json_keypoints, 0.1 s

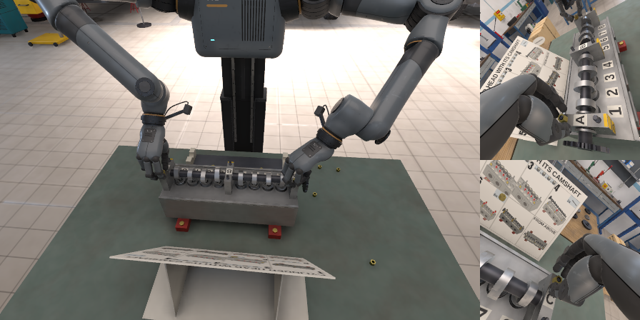R 449 -194 196, 1 0 -100, 100 -7 1, 18, tips 17 30 123, 25 64 124, 6 64 124, -13 40 67. L 448 195 193, -1 0 -100, -53 85 0, 18, tips 17 -30 124, 25 -64 125, 6 -64 125, -13 -40 66. Base. Camera 912 87 704, -72 -8 -69, -9 100 -2
{"right": {"points": [448.6, -194.5, 315.6, 430.4, -192.8, 195.4, 468.5, -195.4, 195.7], "thumb": [17.2, 29.6, 123.2], "index": [25.1, 64.3, 124.3], "middle": [5.6, 64.2, 124.1], "ring": [-13.1, 40.4, 66.5]}, "left": {"points": [448.7, 194.9, 313.5, 437.8, 211.3, 193.5, 457.9, 178.7, 193.4], "thumb": [17.2, -29.7, 123.5], "index": [25.1, -64.5, 124.8], "middle": [5.6, -64.5, 124.9], "ring": [-13.1, -40.2, 66.3]}, "base": [0.0, 0.0, 0.000]}

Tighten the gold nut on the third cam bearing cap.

{"right": {"points": [448.6, -195.2, 314.4, 434.6, -192.4, 194.3, 464.4, -197.3, 194.5], "thumb": [17.2, 33.5, 123.2], "index": [25.1, 60.4, 124.3], "middle": [5.6, 60.3, 124.1], "ring": [-13.2, 40.4, 66.6]}, "left": {"points": [448.3, 194.1, 313.8, 440.3, 206.1, 193.9, 454.7, 182.4, 193.7], "thumb": [17.2, -34.6, 123.5], "index": [24.1, -58.6, 124.8], "middle": [5.6, -58.6, 124.8], "ring": [-13.2, -40.3, 66.3]}, "base": [-0.1, 0.0, 0.000]}
